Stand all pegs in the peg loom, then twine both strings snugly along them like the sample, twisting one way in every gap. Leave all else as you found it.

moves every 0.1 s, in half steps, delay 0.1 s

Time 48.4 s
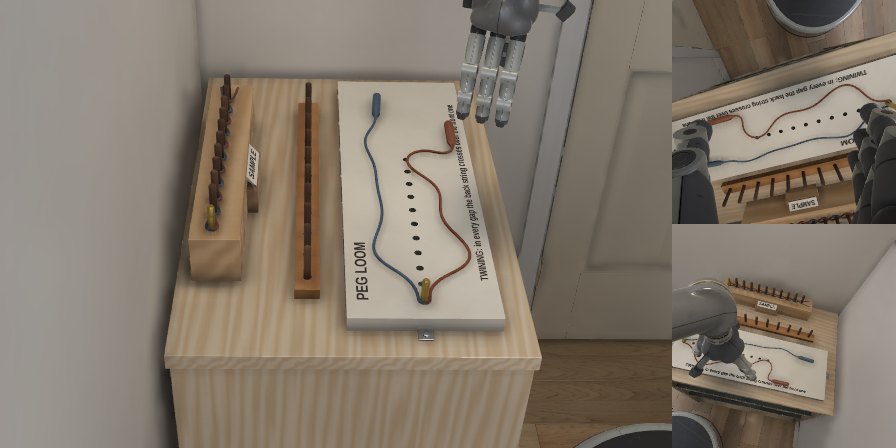C538 R569699597500600500467500406152t500408676i530590678m500590678r470590678e645607539

hold
Ri500503499r500503499
Ri500513494r500513494
Ri500520490r500520490
Ri500528482r500528482
Ri500522485r500522485
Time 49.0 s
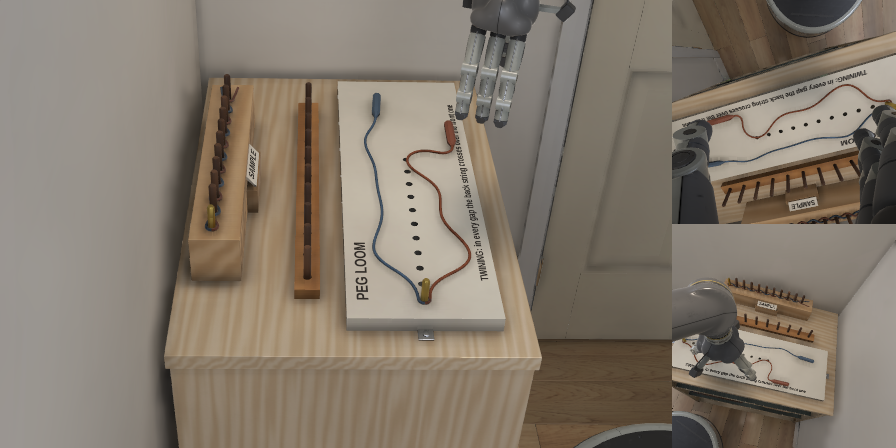C538 R569699597500600500467500406152t500408676i530605671m500590678r470605671e645607539

Ri500515489r500515489
Ri500507494r500507494
hold
Rt500501500i500501499m500499500r500501499
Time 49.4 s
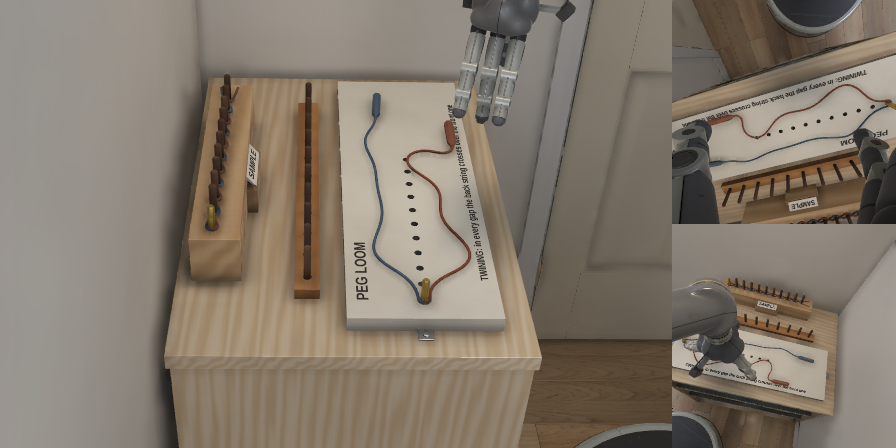C538 R569699597500600500467500406152t500407676i530623659m500590678r470623659e645607539

R500502487500508500500t500509500m500491500
R497506466500520500500t500512500m500488500
R494512439500534500500t500511500m500489500
R492518417500548500500t500509499m500490499
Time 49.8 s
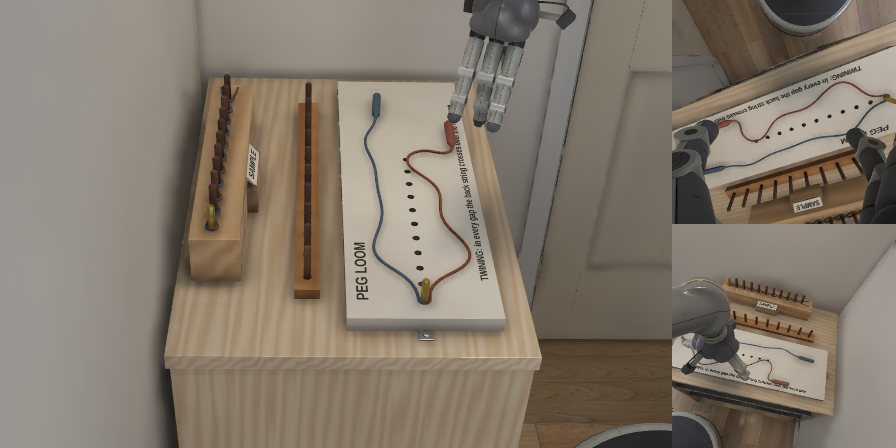C538 R568700592500600500457500410140t500417677i530622659m500580679r470622659e646606538

R494520400500558500500t500508499m500489499
R493520394500564500500t500507500m500489500
R492522393500564500500t500507500m500488500
R492522393500564500500t500507500m500488500
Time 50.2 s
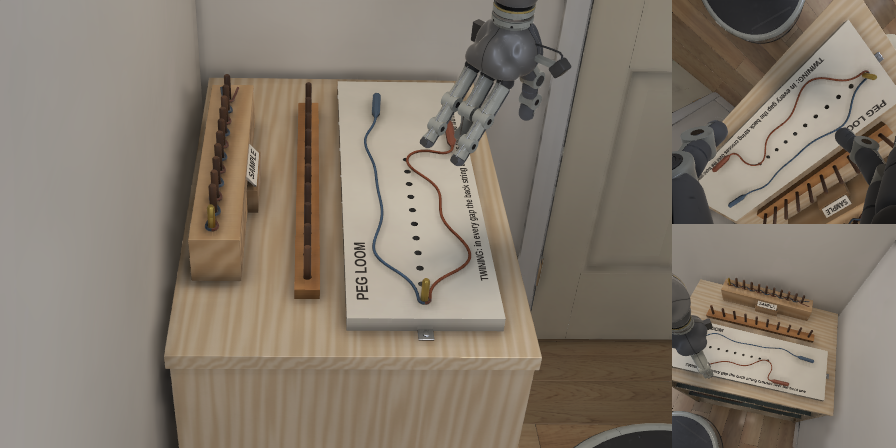C538 R566705567500600501419501442116t500426676i530623659m500566678r470623659e653605531

R492522393499564502500t500508500m500488500
R493522391499564502500t500508500m500488500
R491522390497564500500t500508500m500488500
R490522392497564500500t500509500m500488500
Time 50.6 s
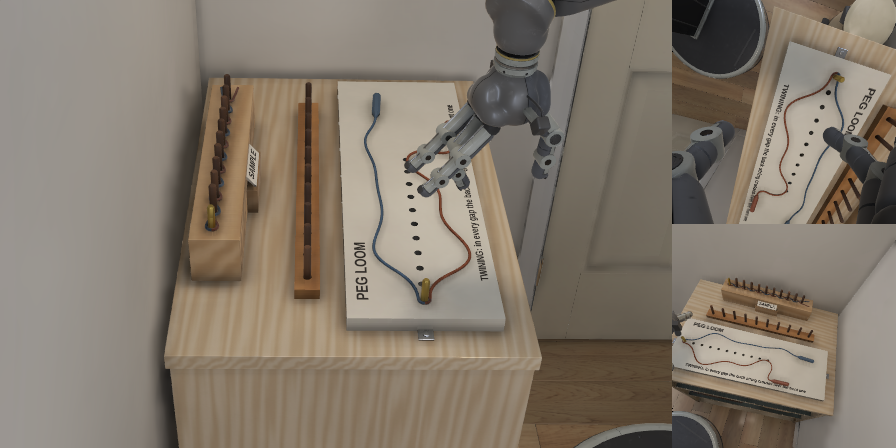C538 R565710547500600501402500481096t500434676i530623659m500553678r470623659e655604529

R490522394499564502500t500509500m500488500
R493522397499562502500t500510500m500488500
R492520398497560500500t500510500m500488500
R492520398497560500500t500510500m500488500
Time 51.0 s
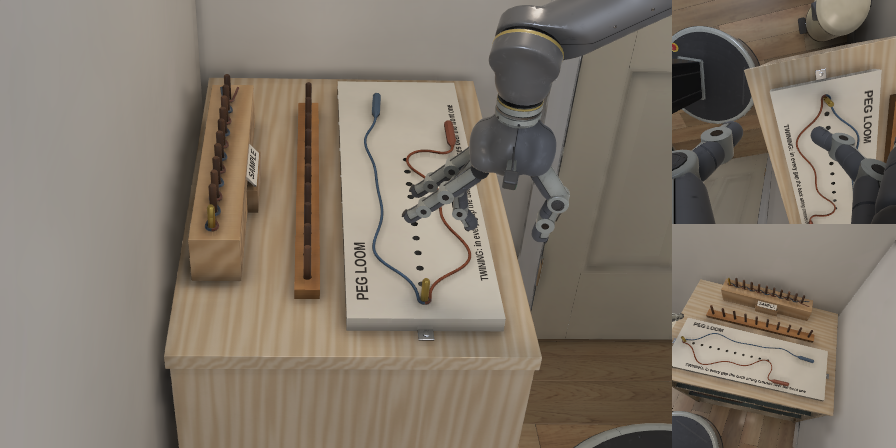C538 R563714523500600501404500529072t500443676i530623659m500539678r470623659e653605527

R491520397499562502500t500511500m500488500
R493522397500562500500t500511500m500495500
R492522398500560500500t500512500m500495500
R491522400499560502500t500512500m500497500
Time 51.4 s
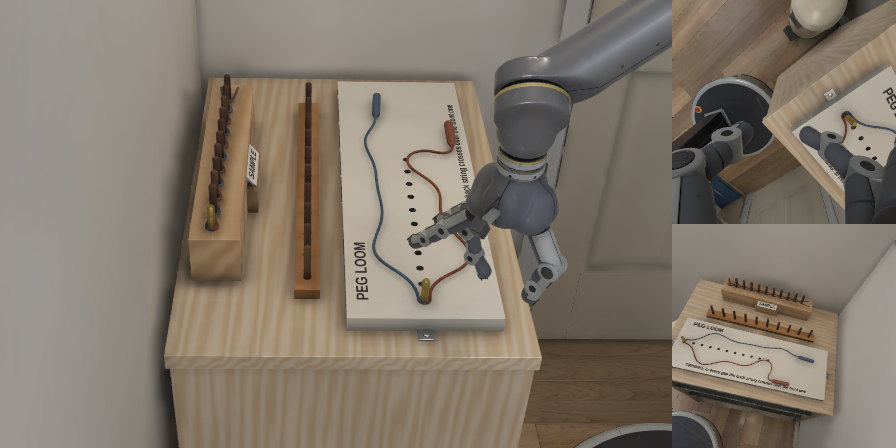C538 R561720498501600501432500573048t500457676i530623659m500527678r470623659e645606523

R493518410499554502500t500513500
R496514434499540502500t500513499m500498500
R497508458499526502500t500505499i500501499m500492498r500501499
R500502482497512500500t500503500i500502498m500499500r500502498
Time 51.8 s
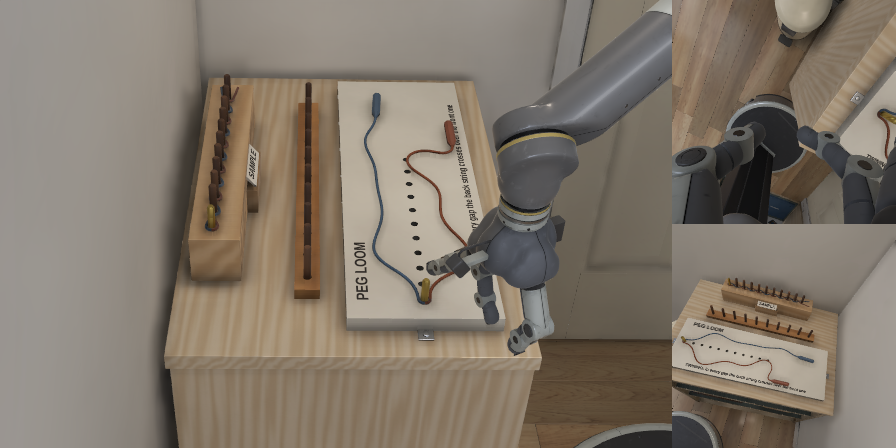C538 R560723482500600501458499591031t500469676i530623659m500523678r470623659e638608519

Rt500504499m500496499
R499500502t500511497i500499500m500488496r500499500
Rt500501500i500503497m500502501r500503497
R500500500t500501501i500505496r500505496 B500500499
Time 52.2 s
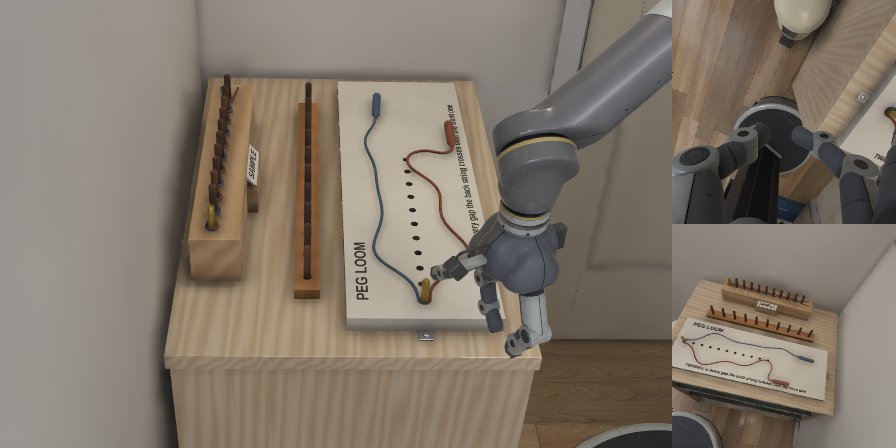C538 R559723482500600500459500591018t500475675i530620661m500516676r470620661e638608519

Ri500505496m500509502r500505496 B500500493
Ri500504496r500504496 B500500484
Rm500502500 B500500474
R500500503 B500500465
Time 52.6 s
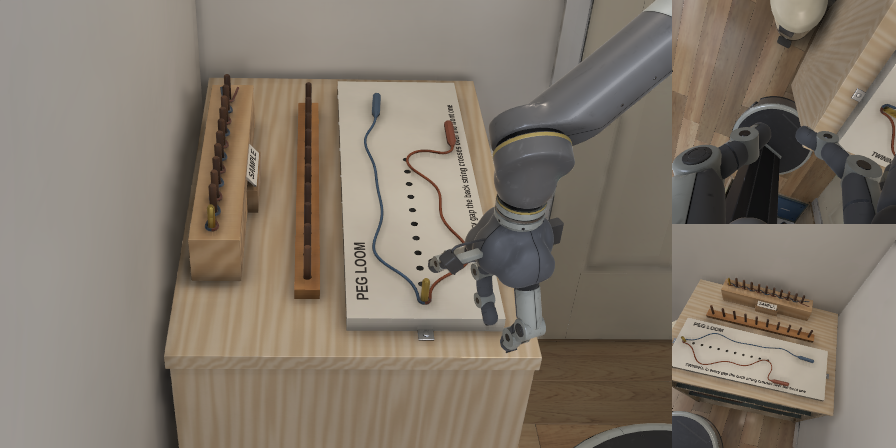C538 R558723486500600500462500592027t500473676i530624658m500524678r470623659e638608520

Rr500504496 B500500456
B500500448
R499500502r500505496 B500500442
Rr500505496 B500500436
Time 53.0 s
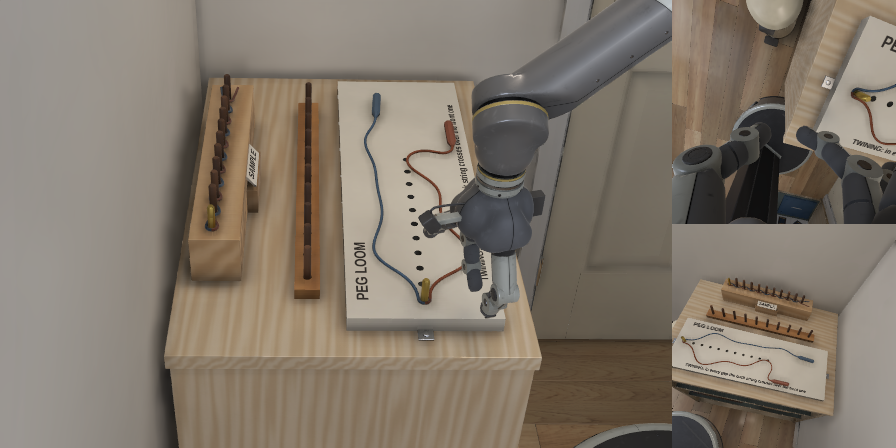C538 R554723506500600500478500597027t500473676i530625657m500524678r470622659e639608528

Rr500503497 B500500430
B500500426
R502498501 B500500423
Rr500503497 B500500421
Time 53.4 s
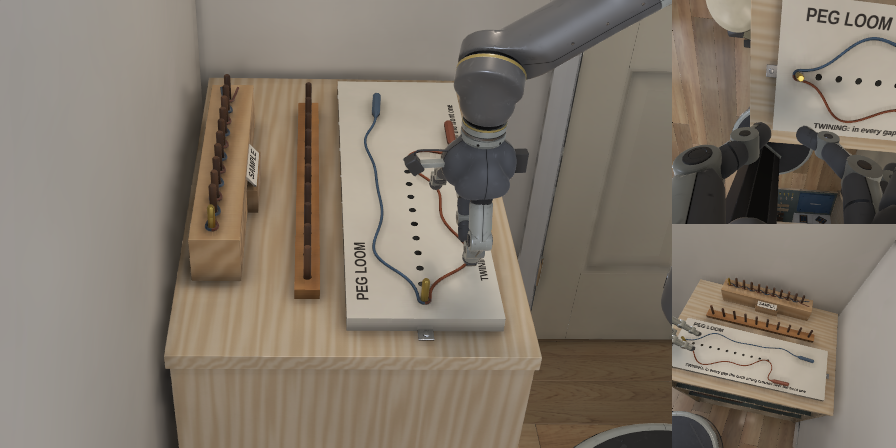C538 R553723531500600500497500600027t500473676i530625657m500524678r470623659e640608534

B500500420
B500500420
R500500500 B500500421
B500500423
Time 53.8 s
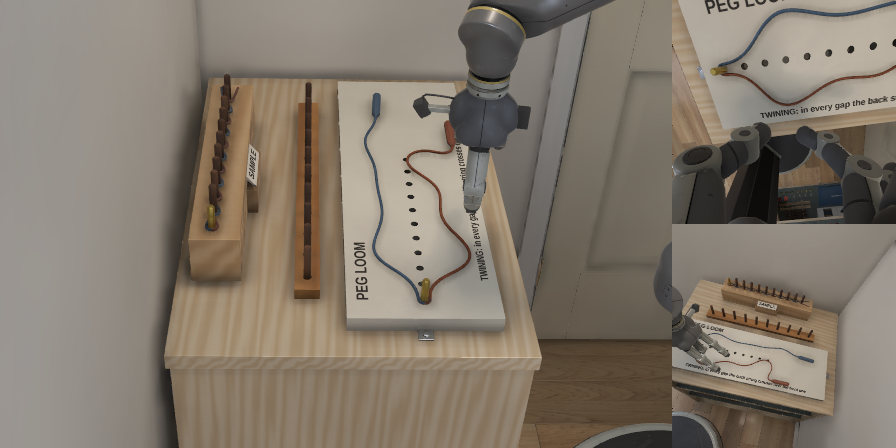C538 R560723561500600500521500598027t500473676i530625657m500524678r470622659e645608543

B500500427
B500500432
R500500500 B500500438
B500500444
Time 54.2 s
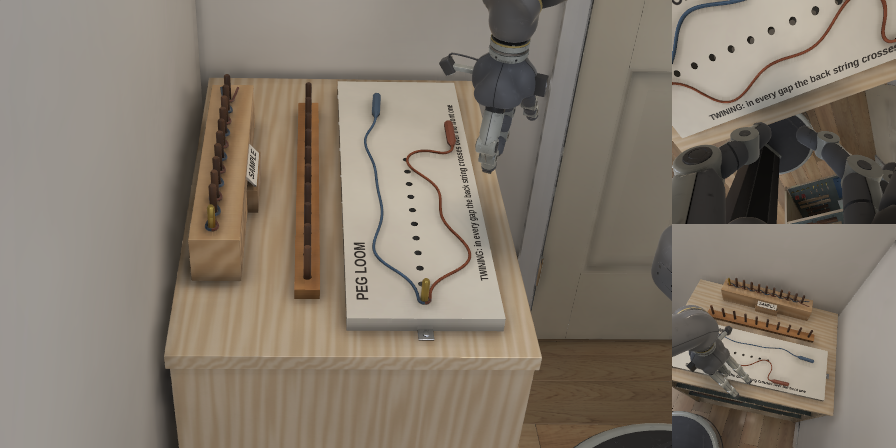C538 R573723589500600500544500590027t500473676i530625657m500524678r470623659e652608552

B500500452
B500500460
R500500497 B500500469
B500500477
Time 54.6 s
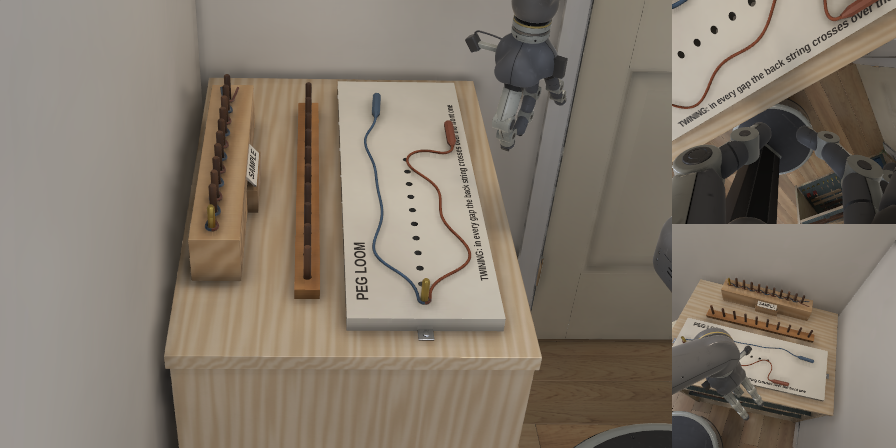C538 R582723602500600500555500583027t500474676i530625657m500524678r470623659e656608555

R498500499 B500500486
R498500499 B502500495
B510500498
B523500495
